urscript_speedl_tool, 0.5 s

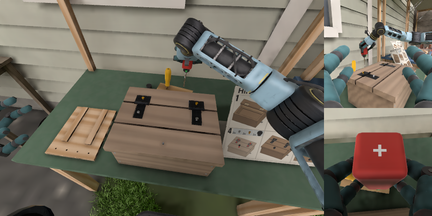R 110 311 549, 16 67 73, 98 -1 -21, 35, tips 19 -25 130, 19 27 131, -19 26 131, -19 -25 131. L -339 268 195, 85 -30 43, 45 0 -89, 80, tips 19 48 131, 19 -48 131, -19 -48 131, -19 48 131. Base. Head 8 49. Camera 581, 0 76 65, 100 0 0

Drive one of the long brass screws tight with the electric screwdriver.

speedl(in_tool([0.012, 0.024, -0.111, 0.51, -0.11, -0.47]), a=5) # right
rq_move(208) # right
set_thumb([0.000, 0.000, 0.000]) # right
set_index([0.000, 0.000, 0.000]) # right
set_middle([0.000, 0.000, 0.000]) # right
set_ring([0.000, 0.000, 0.000]) # right
speedl(in_tool([0.000, 0.000, 0.001, 0.00, 0.00, 0.00]), a=5) # left
rq_move(73) # left
set_thumb([0.000, 0.000, 0.000]) # left
set_index([0.000, 0.000, 0.000]) # left
set_middle([0.000, 0.000, 0.000]) # left
set_ring([0.000, 0.000, 0.000]) # left
set_base([0.000, 0.000, 0.000])
set_head([0.00, 0.00])
